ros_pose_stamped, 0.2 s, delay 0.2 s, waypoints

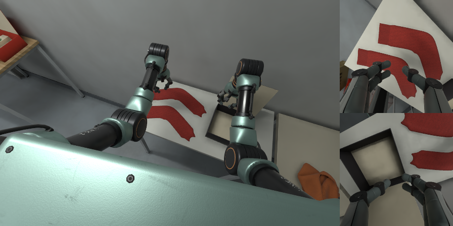R 552 -183 178, 0 0 -100, 49 87 0, 24, tips 0 -21 145, 12 20 146, -12 20 146. L 591 160 158, 0 0 -100, 45 -89 0, 23, tips 0 21 146, 12 -20 146, -12 -20 146. Base. Head 12 62. Camera 118 14 797, 46 10 -88, 21 -98 0
right_pose: {position: {x: 0.5524, y: -0.1827, z: 0.1776}, orientation: {x: 0.253, y: 0.967, z: 0.001, w: 0.002}}
right_gripper: {position: 0.0240}
right_thumb: {thumb_x: 0.0000, thumb_y: -0.0213, thumb_z: 0.1453}
right_index: {index_x: 0.0115, index_y: 0.0198, index_z: 0.1462}
right_middle: {middle_x: -0.0115, middle_y: 0.0198, middle_z: 0.1462}
left_pose: {position: {x: 0.5911, y: 0.1601, z: 0.1576}, orientation: {x: 0.973, y: 0.230, z: 0.002, w: 0.001}}
left_gripper: {position: 0.0234}
left_thumb: {thumb_x: 0.0000, thumb_y: 0.0209, thumb_z: 0.1456}
left_index: {index_x: 0.0115, index_y: -0.0197, index_z: 0.1464}
left_middle: {middle_x: -0.0115, middle_y: -0.0197, middle_z: 0.1464}
base: {forward: 0.0000, left: 0.0000, turn_left: 0.000}
head: {pan: 0.212, tilt: 1.078}

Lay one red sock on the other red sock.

right_pose: {position: {x: 0.5527, y: -0.1846, z: 0.1777}, orientation: {x: 0.253, y: 0.967, z: 0.001, w: 0.002}}
right_gripper: {position: 0.0245}
right_thumb: {thumb_x: 0.0000, thumb_y: -0.0214, thumb_z: 0.1450}
right_index: {index_x: 0.0115, index_y: 0.0202, index_z: 0.1463}
right_middle: {middle_x: -0.0115, middle_y: 0.0202, middle_z: 0.1463}
left_pose: {position: {x: 0.5920, y: 0.1591, z: 0.1569}, orientation: {x: 0.973, y: 0.230, z: -0.001, w: -0.003}}
left_thumb: {thumb_x: 0.0000, thumb_y: 0.0213, thumb_z: 0.1460}
left_index: {index_x: 0.0115, index_y: -0.0202, index_z: 0.1471}
left_middle: {middle_x: -0.0115, middle_y: -0.0201, middle_z: 0.1471}
base: {forward: 0.0004, left: 0.0040, turn_left: -0.004}
